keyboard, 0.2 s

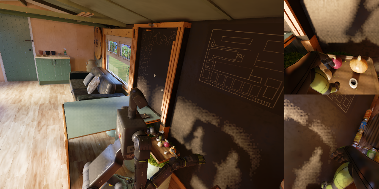R 519 831 839, 70 63 32, 66 -75 3, 70, tips 15 4 124, 21 89 125, 4 90 125, -12 90 122, -28 92 108. L 346 1045 1296, 38 91 -17, -48 4 -88, 46, tips 15 -17 124, 24 -77 125, 6 -77 125, -10 -40 66, -21 -39 60. Base. Camera 1761, 4 37 93, 99 -11 0

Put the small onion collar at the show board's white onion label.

R> x1 L> d18 f30 s19 e3
